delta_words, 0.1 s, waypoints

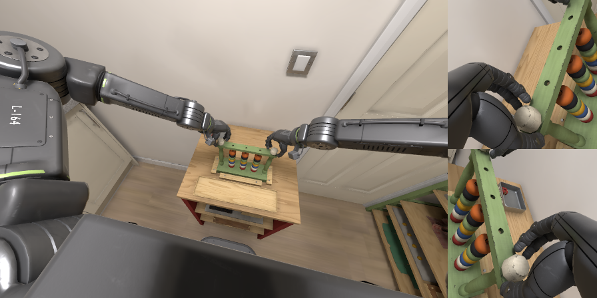R 191 462 327, 0 100 -1, -54 1 84, 36, tips 13 15 105, 20 63 105, 5 64 105, -8 34 55, -18 32 50. L -11 461 370, 0 100 0, -77 -1 -64, 36, tips 13 -15 104, 20 -64 105, 5 -63 105, -8 -34 55, -18 -32 50. Base. Head 12 54. Camera 1468, 0 81 58, 100 0 0

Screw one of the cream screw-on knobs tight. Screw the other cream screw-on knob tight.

R right 1 up 1 away 1 ccw 25 open 1t500500500i500500500m500500500r500500500l500500500 L up 1 away 1 ccw 26 close 1t501501500i500501500m500501499r500500500l500499501 B500500500 E498499
